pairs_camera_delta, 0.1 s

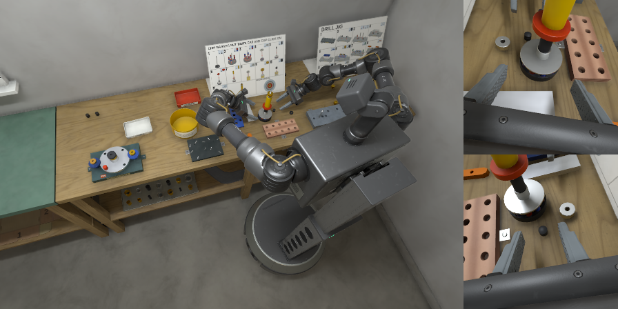R 275 -285 1521, -76 48 43, -29 -85 43, 49. L 124 -241 1485, 79 22 57, 10 88 -47, 92. Base. Camera 1244, 4 -48 -88

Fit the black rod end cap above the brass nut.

R: position x=-18 y=+8 z=+6 grip=-15 | L: position x=+0 y=+0 z=+0 | base forward=+0 left=+0 turn_left=+0.0
